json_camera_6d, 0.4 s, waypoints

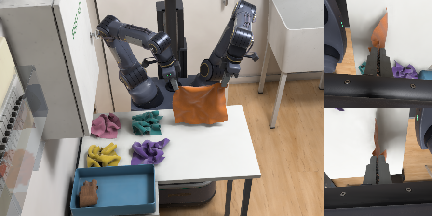R 57 -90 1706, 30 71 64, -2 -66 75, 2. L 259 -103 1703, -20 74 65, 3 66 -75, 2. Base. Camera 2169, -5 -75 -66
{"right": {"position": [0.057, -0.090, 1.706], "rotation": [-0.955, 0.237, 0.178, -0.024, -0.661, 0.750], "gripper": 0.002}, "left": {"position": [0.259, -0.103, 1.703], "rotation": [0.979, 0.128, 0.156, 0.032, 0.663, -0.747], "gripper": 0.002}, "base": [0.000, 0.000, 0.000]}

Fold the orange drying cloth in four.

{"right": {"position": [0.057, -0.090, 1.706], "rotation": [-0.955, 0.238, 0.177, -0.025, -0.660, 0.751], "gripper": 0.000}, "left": {"position": [0.259, -0.102, 1.703], "rotation": [0.981, 0.116, 0.155, 0.040, 0.661, -0.749], "gripper": 0.000}, "base": [0.001, 0.001, 0.000]}
